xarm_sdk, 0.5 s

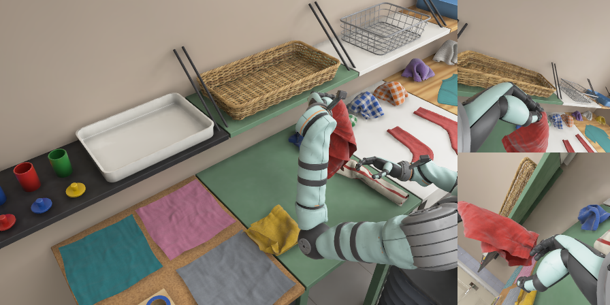R 409 -56 165, 1 99 12, 100 -1 0, 44, tips 13 11 104, 18 68 105, 4 68 105. L 491 53 429, -1 -94 -34, -100 1 0, 0, tips 12 -35 104, 19 -40 105, 4 -37 103. Base. Camera -99 796 1028, 64 -42 -65, -58 -81 -4
right.set_servo_cartesian([408.8, -55.7, 165.5, -0.9, -83.2, -89.5])
right.set_gripper_position(469)
right.move_thumb(12.9, 10.8, 104.3)
right.move_index(18.0, 67.8, 105.5)
right.move_middle(3.6, 68.0, 105.0)
left.set_servo_cartesian([490.6, 52.9, 429.3, 179.6, -70.2, -90.1])
left.set_gripper_position(0)
left.move_thumb(12.0, -35.0, 104.3)
left.move_index(19.3, -39.7, 104.8)
left.move_middle(4.1, -36.8, 103.4)
base.move(0.0, 0.0, 0.0)

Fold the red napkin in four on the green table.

right.set_servo_cartesian([408.7, -55.6, 165.3, -1.1, -83.2, -89.2])
right.set_gripper_position(470)
right.move_thumb(13.0, 11.2, 104.3)
right.move_index(18.0, 67.5, 105.5)
right.move_middle(3.6, 67.8, 105.0)
left.set_servo_cartesian([515.7, 53.0, 429.4, 179.8, -70.2, -90.1])
left.move_thumb(14.6, -53.6, 96.3)
left.move_index(15.7, -27.5, 99.3)
left.move_middle(4.2, -33.6, 101.6)
base.move(-26.3, 0.0, 0.0)
